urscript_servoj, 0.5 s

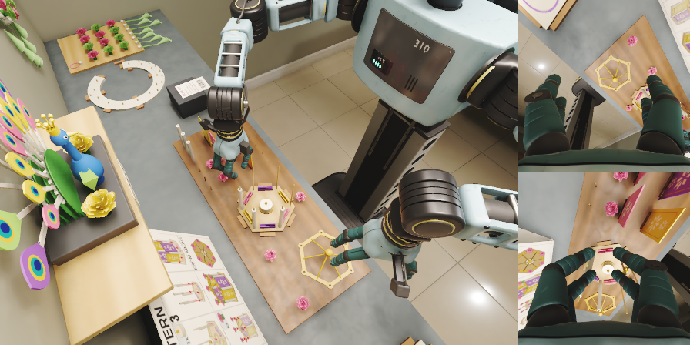R joints 84 24 -88 79 -96 88 33, 532 -86 165, 1 0 -100, -92 -38 -1, 24, tips 18 -20 131, 19 20 131, -19 20 131, -19 -19 131. L joints 100 68 -93 111 -84 94 1, 441 294 249, 0 0 -100, 74 -67 1, 112, tips 19 66 131, 19 -66 131, -19 -66 131, -19 66 131. Torso joints 735. Base. Camera 709 322 789, -30 -47 -83, -85 53 0
servoj([1.4640, 0.4171, -1.5314, 1.3791, -1.6710, 1.5381, 0.5714]) # right
rq_move(201) # right
set_thumb([0.018, -0.020, 0.131]) # right
set_index([0.019, 0.020, 0.131]) # right
set_middle([-0.019, 0.020, 0.131]) # right
set_ring([-0.019, -0.019, 0.131]) # right
servoj([1.7514, 1.1888, -1.6273, 1.9389, -1.4699, 1.6428, 0.0139]) # left
rq_move(0) # left
set_thumb([0.019, 0.066, 0.131]) # left
set_index([0.019, -0.066, 0.131]) # left
set_middle([-0.019, -0.066, 0.131]) # left
set_ring([-0.019, 0.066, 0.131]) # left
set_torso([0.735])
set_base([0.000, 0.000, 0.0000])

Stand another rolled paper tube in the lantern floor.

servoj([1.4370, 0.6177, -1.5252, 1.2594, -1.6671, 1.4971, 0.2530]) # right
set_index([0.019, 0.019, 0.131]) # right
set_middle([-0.019, 0.019, 0.131]) # right
